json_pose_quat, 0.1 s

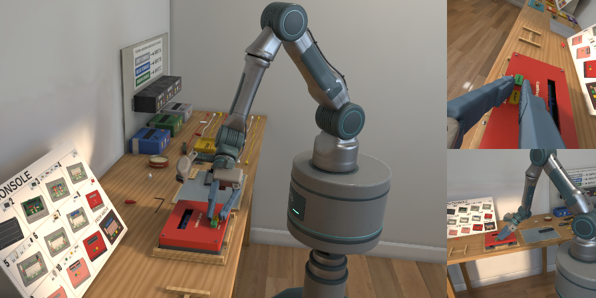R 518 274 63, 32 70 -64, 93 -37 7, 14. Base. Camera 745 1328 660, -22 -91 -35, -98 22 4
{"arm": {"position": [0.518, 0.274, 0.063], "rotation": [0.212, -0.742, -0.519, -0.367], "gripper": 0.014}, "base": [0.000, 0.000, 0.000]}

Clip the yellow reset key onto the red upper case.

{"arm": {"position": [0.518, 0.273, 0.065], "rotation": [0.212, -0.742, -0.520, -0.365], "gripper": 0.005}}
